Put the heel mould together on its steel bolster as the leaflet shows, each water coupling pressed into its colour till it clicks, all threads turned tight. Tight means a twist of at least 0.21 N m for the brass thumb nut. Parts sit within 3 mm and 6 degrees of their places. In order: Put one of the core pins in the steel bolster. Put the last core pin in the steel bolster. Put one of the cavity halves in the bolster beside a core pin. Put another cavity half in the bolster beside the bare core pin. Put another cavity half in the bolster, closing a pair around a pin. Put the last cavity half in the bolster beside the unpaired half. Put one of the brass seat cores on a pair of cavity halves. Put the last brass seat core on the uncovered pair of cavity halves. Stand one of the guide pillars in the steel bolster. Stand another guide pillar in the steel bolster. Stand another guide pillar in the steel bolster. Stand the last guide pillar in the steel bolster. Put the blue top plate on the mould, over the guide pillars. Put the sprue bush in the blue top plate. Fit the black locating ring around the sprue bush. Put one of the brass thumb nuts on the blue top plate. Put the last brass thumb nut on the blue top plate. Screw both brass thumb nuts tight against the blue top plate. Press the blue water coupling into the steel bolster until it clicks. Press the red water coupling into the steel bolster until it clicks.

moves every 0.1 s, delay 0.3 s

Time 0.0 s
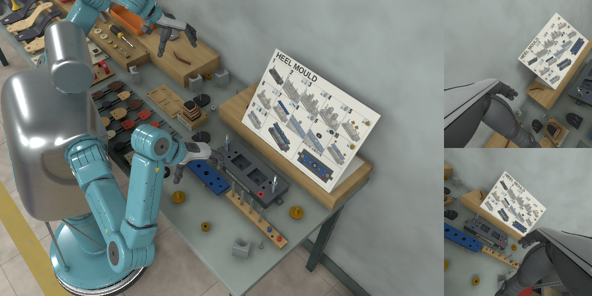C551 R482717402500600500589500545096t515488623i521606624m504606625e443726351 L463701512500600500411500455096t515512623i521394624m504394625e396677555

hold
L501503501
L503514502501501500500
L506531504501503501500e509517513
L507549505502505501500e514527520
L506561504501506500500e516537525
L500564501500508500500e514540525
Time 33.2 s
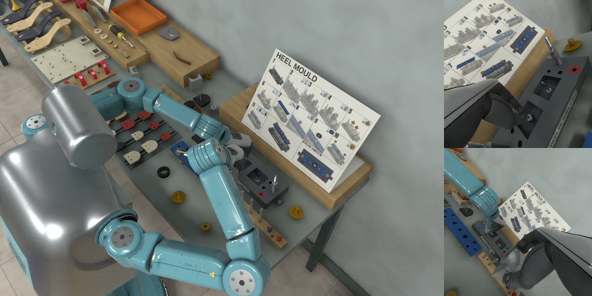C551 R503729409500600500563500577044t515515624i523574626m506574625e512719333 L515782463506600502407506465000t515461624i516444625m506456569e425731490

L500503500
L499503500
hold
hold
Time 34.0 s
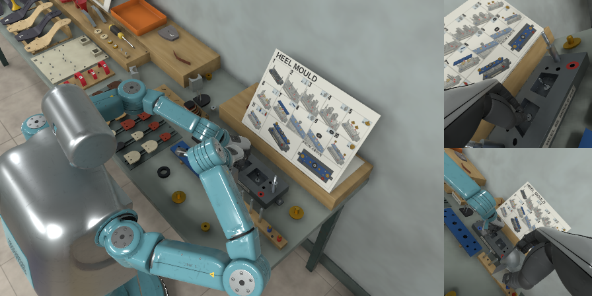C551 R503729409500600500563500577044t515515624i523574626m506574625e512719333 L515786463507600502407507465000t515461624i516444625m506456569e425733490

Lt500499500i500501500
Lt500501500i500499500
Lt500502500i500498500
Lt500503500i500497500
L500499500t500503500i499497500
L500498500t500505500i499496500m500500502
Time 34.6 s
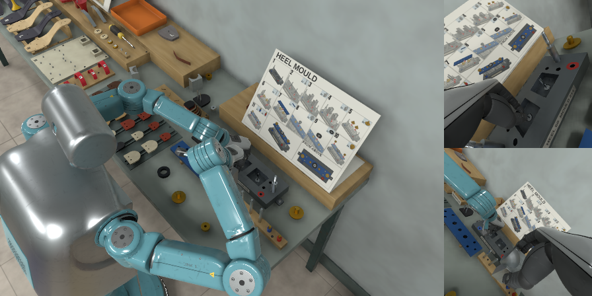C551 R503729409500600500563500577044t515515624i523574626m506574625e512719333 L515785463507600502407507465000t515461625i516444626m506456569e425733490

R501501501 L500496500t500505500m500501503
R506507508500501500500 L500491500m500501503
R513516517501503499500 L500484500i500498500m500500502
R520524526502504499500 L500476501m500500502
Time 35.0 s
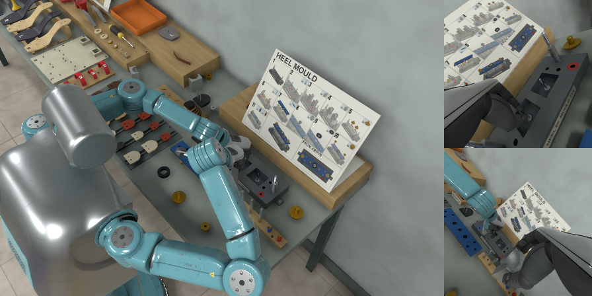C551 R503729409500600500563500577044t515515624i523574626m506574625e512719333 L515785463507600502407507465002t515465625i516441625m506456570e425733490

R524529530502504498500 L499469504500499500500
R525531532502504498500 L495462512e494478507
R525531533502505498500 L491458521500499500500e489476513
R525531534502505498500 L486464532500498500500e483480519
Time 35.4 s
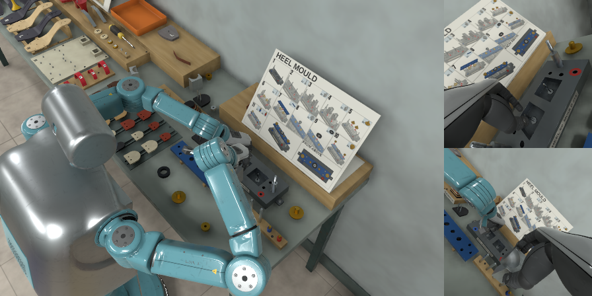C551 R508736416500600501566499575044t515515624i523574626m506574625e513722336 L515779463507600502407507465006t515468625i516438625m506456573e425730491

R526532533502505498500 L482474540500497501500
R526532533502504497500 L480483546500497501500
R524533531502504497500 L479491548500498501500
R518534524502504498500e500514515 L479497549499497502500
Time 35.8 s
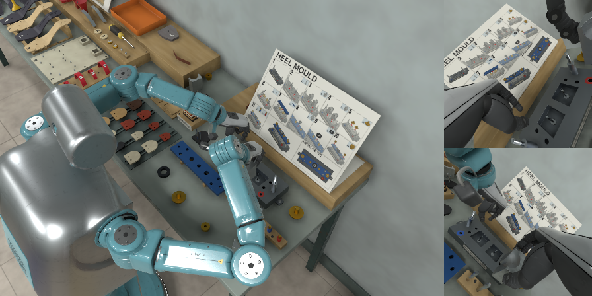C551 R519749430503600503571496570044t515515624i523574626m506574625e515729344 L511763472507600502407507463006t515468625i516438625m506457574e420721496

R512534516e499513508 L479501549499497502500
R506528507501501499500e499511502 L479503548500497501500
R502521502 L479504549500497501500
R500510500 L479504549500497501500
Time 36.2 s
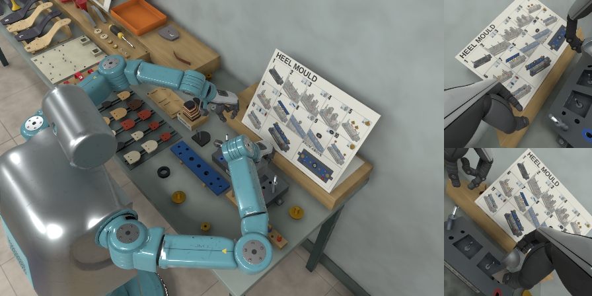C551 R529763442506600505575492566044t515515624i523574626m506574625e516735352 L503758492505600502409506459006t515468625i516438625m506457574e409720506

R500503500 L479504549500497501500e478502512
L479505549500497501500e478502511
L479505549500497501500e481503509
L479505549500497501500e484505507
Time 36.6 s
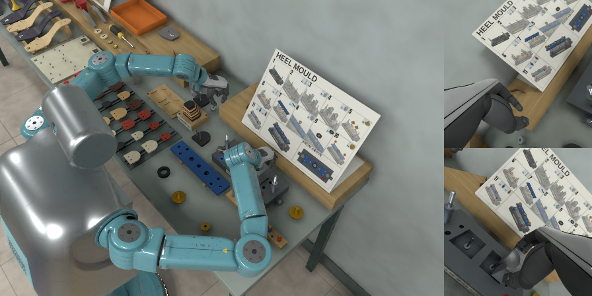C551 R531773444506600506575492565044t515515624i523574626m506574625e516739353 L494759513504600502411504455006t515468625i516438625m506457574e399722514

L479504549500498501500e485504505
L478505549500497501500e489504505
L479505549499497501500e493504503
R500499500 L479506549499497501500e497504501
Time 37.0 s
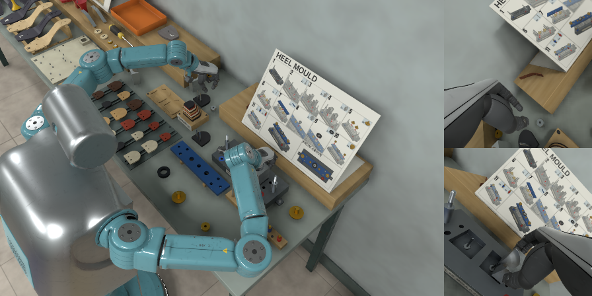C551 R531773444507600506575491565044t515515624i523574626m506574625e516739352 L486761534502600501412503452006t515468625i516438625m506457574e391724518

L480507546500497501500e500504499
L482517541e502508499
L486524533500498501500
L492522520
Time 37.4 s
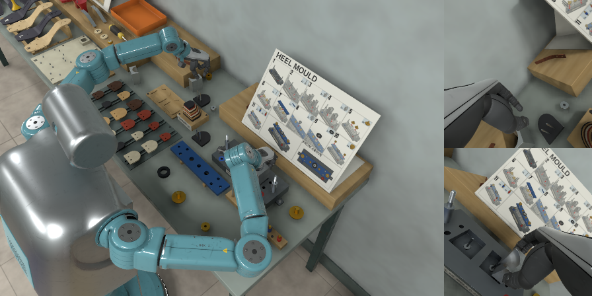C551 R531772444507600506575491565044t515515624i523574626m506574625e516739352 L477764555501600500414501448006t515468625i516438625m506457574e388725519

L497515508
L500509502
hold
hold
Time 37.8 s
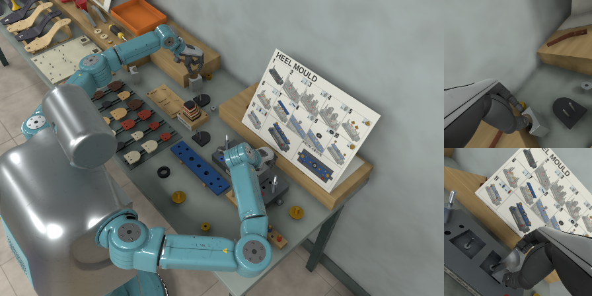C551 R531773444507600506575491565044t515515624i523574626m506574625e516739353 L471772569500600499416499446006t515468625i516438625m506457574e390729518

hold
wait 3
Lt500502500i500498500m500500501
Lt500510502i500487503m499499512
Lt500526502i502473502m498488533
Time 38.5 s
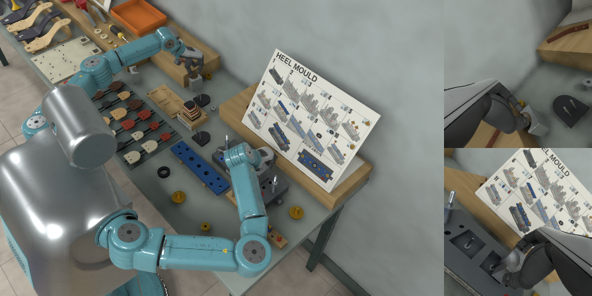C551 R531773444507600506575491565044t515515624i523574626m506574625e516739353 L471774569500600500416500446006t515468625i516438625m506457574e390730518

Lt500536500i505465500m498459547
Lt501534497i508470497m500445539
Li507482496m502450518
Lm502472502
Lm501488499
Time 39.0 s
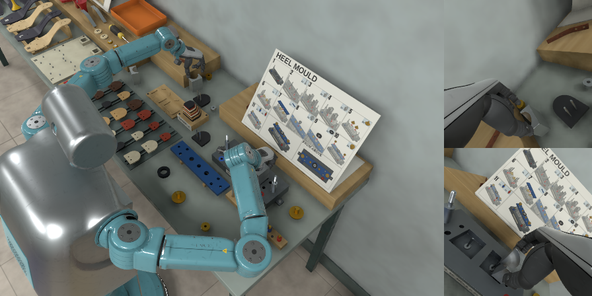C551 R531773444507600506575491565044t515515624i523574626m506574625e516739353 L471774569500600500416500446047t515491627i517413628m505446607e390730518

hold
Li500499500
hold
hold
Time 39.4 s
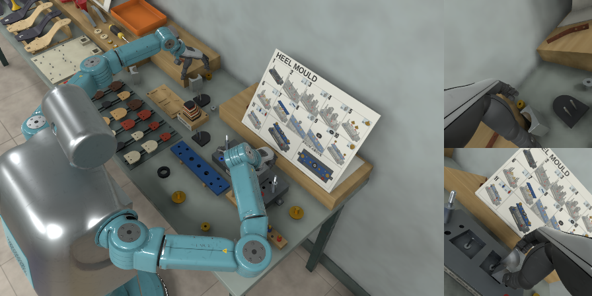C551 R531773444507600506575491565044t515515624i523574626m506574625e516739353 L471774569500600500416500446096t516512623i524395624m506396625e390730518

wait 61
Ri500484496
hold
hold
hold
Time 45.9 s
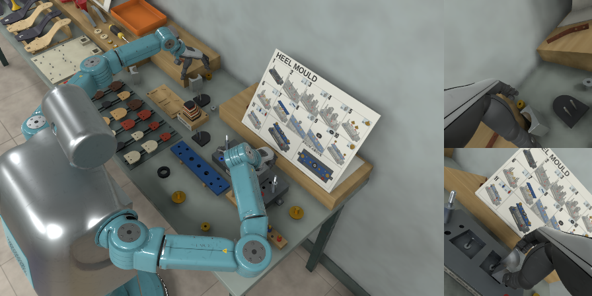C551 R531773444507600506575491565044t515515624i523574626m506574625e516739353 L471774569500600500416500446096t516512623i524394624m506394626e390730518

hold
hold
hold
hold
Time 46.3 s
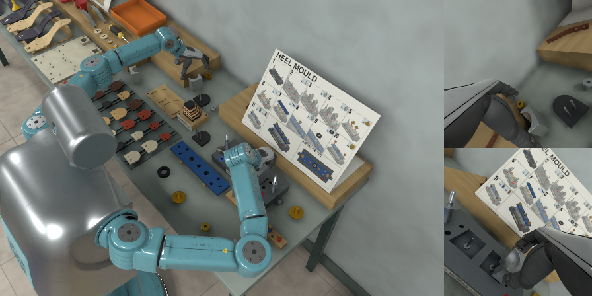C551 R531773444507600506575491565044t515515624i525573626m506574625e516739353 L471774569500600500416500446096t516512623i524394624m506394626e390730518

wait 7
Rt504528494i497485496
hold
hold
hold
hold
hold
hold
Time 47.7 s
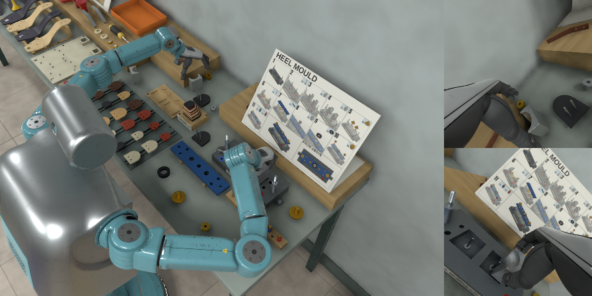C551 R531773444507600506575491565044t516515625i524574625m506574625e516739353 L471774569500600500416500446096t516512623i524394624m506394626e390730518

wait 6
R500501502499499500500 L499500499t499495501i500504501m500501500
R501503503498498500500 L499501499t499491501i500508501m500504500
R500504503 L500502500t499491501
R500504501 L500502500t500493500i500506500m500504500
R499504499 Lt500494500i500505500m500504500
R499503498t501528494 L499501500t500494500i500505500m500504500
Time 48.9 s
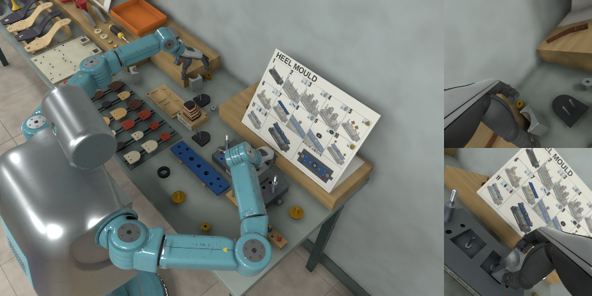C551 R531774445506600504574492566044t516515625i524574625m506574625e516739353 L471774569500600500416500446092t515506624i524400625m506396625e389730519

R500503500498500502500 L500502500500499499500t500494500i500505500m500505500
R502505501496500504500 L500503500t500494500i500505500m500505500
R503507502496500505500 L500506500t500494500i500505500m500505500
R503507501497500504500 L499509500t500494500i500505500m501505500
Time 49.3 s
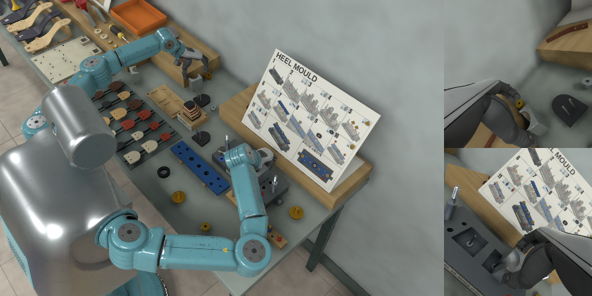C551 R531775444506600504574493567044t516515625i524574625m506574625e516740353 L471775569500600500416500446079t515498624i524407625m506401625e389731519

R502507501498500502500 L500511500t500495500i500505500m501505500
R500506501 L500511500t500496500i500505500m500505500
R500503500 L500511499t500496500i500505500m500505500
L500511500t500496500i500505500m500505500
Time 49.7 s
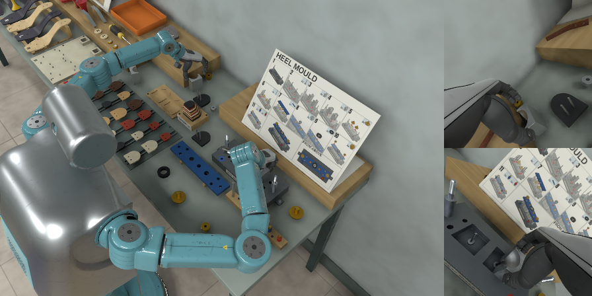C551 R532778445500600499575501567044t515515625i524574625m506574625e516740356 L471778569500600500416500445066t515491624i524413625m506407625e389732519

L500508500t500496500i500505500m500505500
L500505500t500497500i500505500m500505500
Lt500497500i500505500m500505500
Lt500497500i500501500m500505500
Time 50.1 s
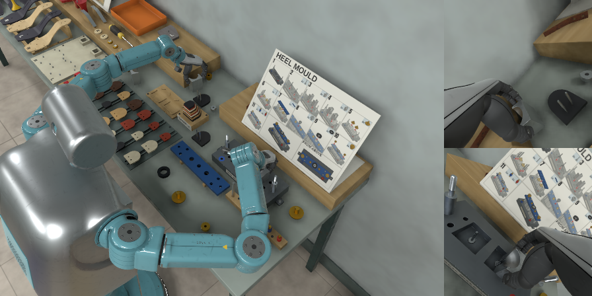C551 R532780445500600498575501567044t515515625i524574625m506574625e516741356 L471783569500600500416500445055t515487624i524419625m507413625e389734519

Lt500501500i500499500m500505500
Lm500505500
Lm500505500
Lt500495500i499503500m500502499
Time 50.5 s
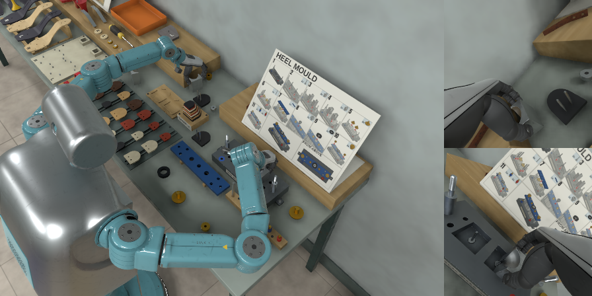C551 R532780445500600498575501567044t515515625i524574625m506574625e516741356 L471783569501600500416500445049t515484624i524422625m506419626e389735519

Lt501485498i499508499m500506498
Lt502475495i499512498m500510497
Lt502474494i499512498m499512497
Lt502473494i499513498m499514497
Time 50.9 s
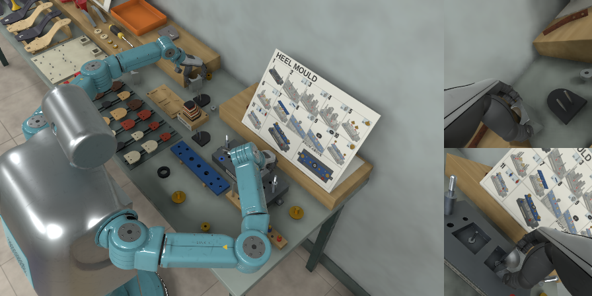C551 R532780445500600498575501567044t515515625i524574625m506574625e516741356 L471783569500600500416500445048t515485624i524422625m506423625e389735519

R500500500t502521497i499488498m500492498 L500497500i499514498
Rt500507499i500496499m500497499 L501485499
R500499500t500499500i500501500m500501500 L502470496i499513498
Rt500499500i500501500 L504457489501500500500
Rt500499500i500502500m500502500 L508451482e498474500
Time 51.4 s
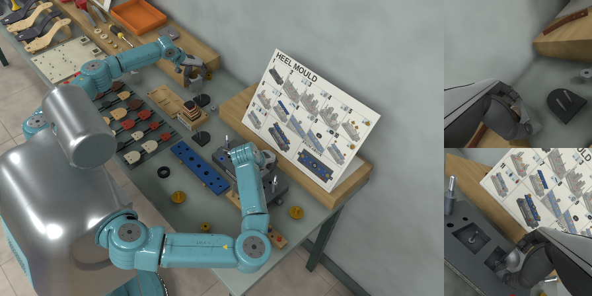C551 R532780445500600498575501567045t515514625i524574625m506574625e516741356 L471783569500600500416500445044t515483624i524423625m506423625e389735519

Rt500498500i500502500m500502500 L512453473500499500500
R500498500t500496500i500507500m500506500 L515459464500498500500
R500492500t500491500i500512500m500511500 L518468458
R500484499i500513500m500512500 L520475454500499499500
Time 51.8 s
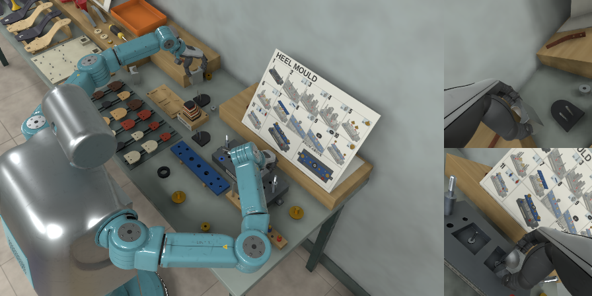C551 R532779445500600498575501567049t515512625i524575625m506576625e516741356 L472768565501600501416501445044t515483624i524424625m506424625e388727519

R499478498500499500500m500509500 L521481452500498498500
R498475496500496500500 L522485451501498499500e512488493
R496475486500486500500 L522489449501498499500e517487491
R493478474500476500500 L522492448e520489489
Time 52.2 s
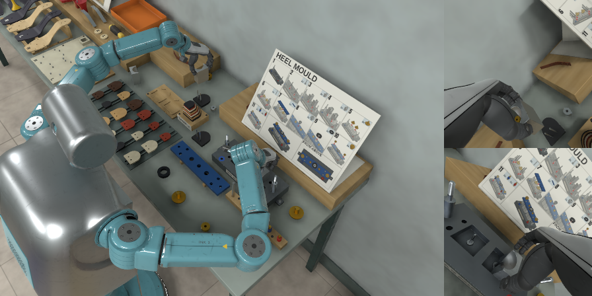C551 R532776445500600499575501567067t515505625i524587626m506586625e516740357 L480753548501600501418502443044t515483624i524424625m506424625e389720518

R491484467500470501500t500501500 L522494448500499499500
R490493466500468501500 L523496449500499499500
R490499467500468501500 L523497449500498499500
R490501466500468501500 L523496448501498499500
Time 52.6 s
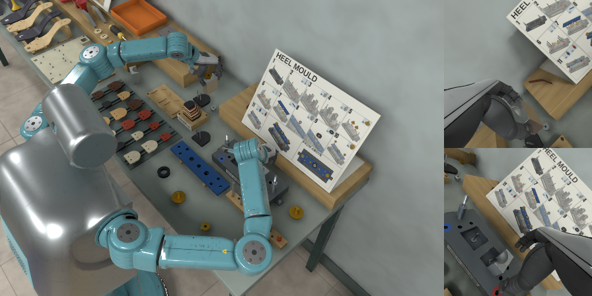C551 R530766439501600499561501579073t515503625i524590625m506590625e516735349 L489749527503600503419504441044t515483624i524424625m506424625e396716514

R490501465500467501500 L522495448501498499500e529490476
R490501466500467501500 L522496449e529489473
R490501466500468501500 L522499450500498499500
R490501466500468501500 L522502450501498499500
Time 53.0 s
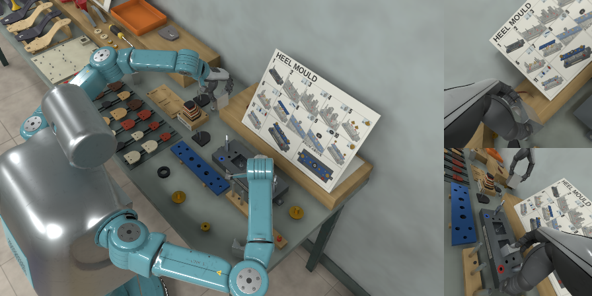C551 R526764425501600499519501598072t515503625i524590625m506590625e512735333 L498747505504600503421505439044t515483624i524424625m506424625e407714507

R490501465500467501500 L522507449501499499500t501473493
R490502465499467501500e495497490 L521514451501499499500
R490502466499468501500e496497492 L520524456501498499500
R490502466499468501500e497498494 L517532462
